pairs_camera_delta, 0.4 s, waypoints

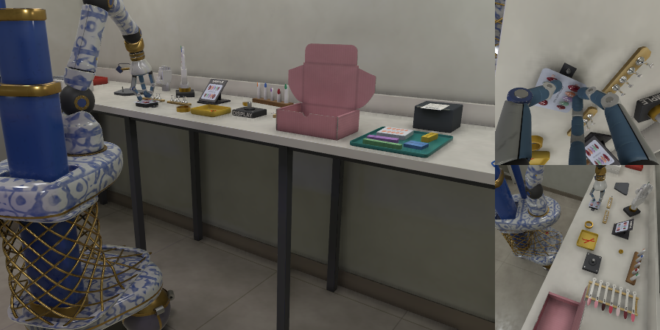R -423 -296 1969, 13 89 44, 60 -43 68, 19, tips 0 -35 147, 8 4 147, -7 4 147. Base. Camera 1153, -1 -95 -30

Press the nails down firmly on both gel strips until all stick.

position x=+0 y=+1 z=+1 rotation rx=+0.1 ry=+0.0 rz=+0.0 grip=-1 thumb thumb_x=+0 thumb_y=+0 thumb_z=-1 index index_x=+0 index_y=+0 index_z=+0 middle middle_x=+1 middle_y=+0 middle_z=+0 | base forward=+0 left=+0 turn_left=+0.0
